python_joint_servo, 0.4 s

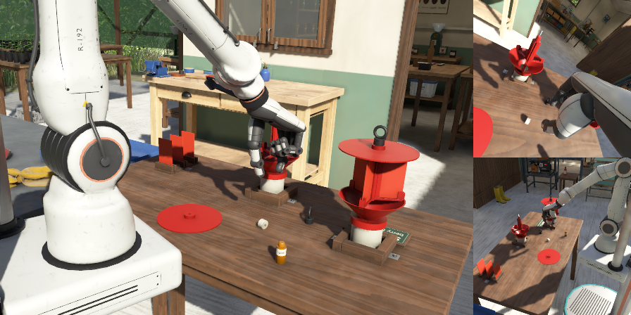R joints -3 -8 137 -12 15 7, 527 41 1031, 1 0 -100, 100 0 1, 24, tips 21 35 177, 22 98 178, 9 62 105, -14 57 94, -30 56 85. Torso joints 577. Base. Camera -193 -709 1392, 60 74 -31, 78 -62 4
arm.servo_j([-0.056, -0.136, 2.397, -0.208, 0.268, 0.116])
arm.gripper.move(0.024)
arm.move_thumb(0.021, 0.035, 0.177)
arm.move_index(0.022, 0.098, 0.178)
arm.move_middle(0.009, 0.062, 0.105)
arm.move_ring(-0.014, 0.057, 0.094)
arm.move_little(-0.030, 0.056, 0.085)
torso.move(0.577)
base.move(0.000, 0.000, 0.000)

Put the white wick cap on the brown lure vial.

arm.servo_j([0.055, -0.127, 2.400, 0.444, 0.299, -0.553])
arm.move_index(0.021, 0.098, 0.178)
arm.move_middle(0.009, 0.063, 0.105)
arm.move_ring(-0.015, 0.057, 0.093)
arm.move_little(-0.030, 0.055, 0.084)
